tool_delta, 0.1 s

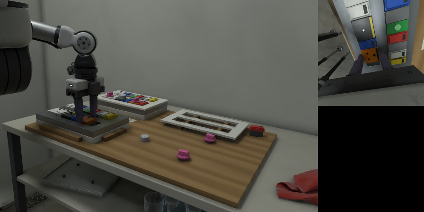R -211 268 791, -1 100 0, 53 1 85, 44. Base. Camera 339, 1 27 96, 100 -5 0

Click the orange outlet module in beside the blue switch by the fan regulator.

R499501501500500500510 B500500500
